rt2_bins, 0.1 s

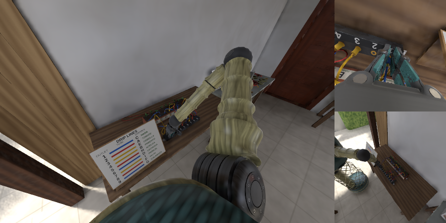R 507 -491 70, 27 -5 -96, 14 99 -1, 12. Base. Head -45 42. Camera 109 -61 858, 52 -53 -67, -71 -70 0

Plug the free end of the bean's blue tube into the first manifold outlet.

0 129 128 129 128 128 128 255 128 128 128 128 128
